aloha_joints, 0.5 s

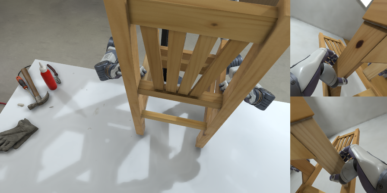R joints 28 11 -8 94 125 -45 -73, 604 -53 1203, 37 93 -5, 11 0 99, 59, tips 15 5 124, 20 79 125, 4 79 125, -12 78 121, -28 81 109. L joints 30 18 13 83 127 -68 -65, 606 233 1204, 37 -93 -4, -11 0 -99, 59, tips 15 -5 124, 20 -79 125, 4 -79 125, -12 -78 121, -27 -81 109. Torso joints 751. Base. Camera 1133 70 1887, -54 -12 -83, -22 98 0
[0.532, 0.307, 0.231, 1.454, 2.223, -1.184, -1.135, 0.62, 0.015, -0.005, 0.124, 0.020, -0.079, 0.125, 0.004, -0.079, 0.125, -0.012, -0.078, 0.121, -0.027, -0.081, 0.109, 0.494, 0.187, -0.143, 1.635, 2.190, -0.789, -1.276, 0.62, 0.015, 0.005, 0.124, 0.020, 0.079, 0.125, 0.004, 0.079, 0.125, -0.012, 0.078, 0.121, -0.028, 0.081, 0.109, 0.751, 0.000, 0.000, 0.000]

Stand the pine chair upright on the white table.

[0.556, 0.256, 0.267, 1.367, 2.281, -1.327, -1.336, 0.46, 0.020, -0.064, 0.105, 0.020, -0.053, 0.119, 0.004, -0.069, 0.122, -0.012, -0.073, 0.121, -0.027, -0.081, 0.109, 0.500, 0.135, -0.101, 1.546, 2.282, -0.959, -1.527, 0.47, 0.020, 0.063, 0.106, 0.021, 0.054, 0.118, 0.004, 0.068, 0.121, -0.012, 0.072, 0.120, -0.028, 0.081, 0.109, 0.752, 0.000, 0.000, 0.000]
